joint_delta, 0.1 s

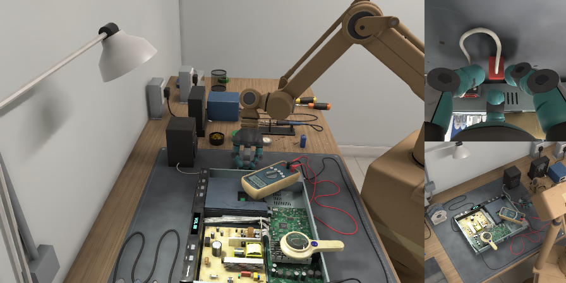R joints -29 56 145 29 96 -161, 484 365 814, -32 37 -87, -94 -24 24, 26, tips 0 -24 120, 20 11 120, -20 12 120. Torso joints 78. Camera -170 1083 1471, 65 -56 -51, -65 -76 0

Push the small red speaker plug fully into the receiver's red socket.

R500498501500500500501i500500500m500500500
